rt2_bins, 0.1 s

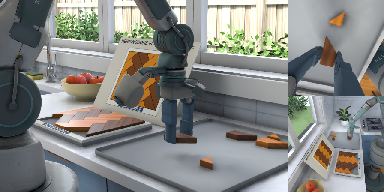R 446 36 58, -1 0 -100, -98 -21 1, 39. Base. Camera -115 -853 379, 47 86 -20, 88 -48 -1

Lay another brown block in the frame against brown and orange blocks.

0 119 145 129 129 128 119 157 128 128 128
